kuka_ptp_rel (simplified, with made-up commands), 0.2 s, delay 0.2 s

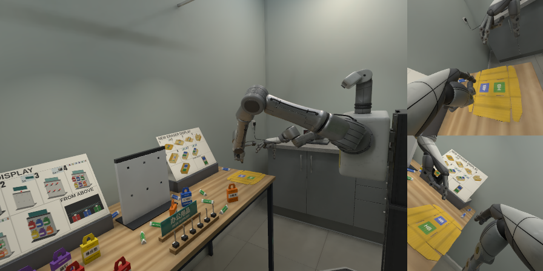R joints 49 60 -63 137 13 -76 80, 596 -155 136, 34 6 -94, 92 17 34, 104, tips 9 -10 133, 26 112 135, 6 113 135, -10 43 71. L joints 113 47 -139 102 18 5 97, 660 80 117, 0 0 -100, -58 82 0, 0, tips 27 -86 102, 31 -118 131, 5 -43 70, -11 -40 63. Torso joints 706. Base. Camera 5 1235 553, 62 -76 -17, -78 -62 -7

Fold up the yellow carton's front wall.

R: PTP_REL {A1 -1.36, A2 -0.43, A3 -0.54, A4 -0.15, A5 -1.83, A6 0.24, A7 0.17}
R: GRIP(91.6)
R: SET_thumb({thumb_x 1.1, thumb_y 7.4, thumb_z 0.1})
R: SET_index({index_x 0.0, index_y -6.3, index_z 0.1})
R: SET_middle({middle_x 0.0, middle_y -6.3, middle_z 0.0})
L: PTP_REL {A1 -5.14, A2 -0.82, A3 2.40, A4 -1.56, A5 -0.69, A6 -2.15, A7 -1.71}
